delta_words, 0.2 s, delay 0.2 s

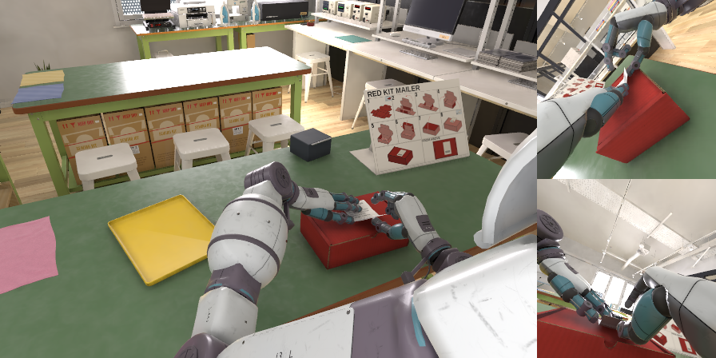R 274 564 753, -40 46 79, 0 -86 51, 17, tips 21 32 153, 23 85 155, 9 54 93. L 128 643 788, 8 96 28, -92 18 -36, 35, tips 72 -128 91, 37 -178 119, 7 -189 126. Base. Camera 685, 0 53 85, 100 1 0

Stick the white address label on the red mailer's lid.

R right 3 near 7 tipaway 0 close 1t500499500i500500500m500501499 L left 3 down 15 near 1 tipnear 2 tipleft 5 close 15t500500500i505516516m500506507 B500500500
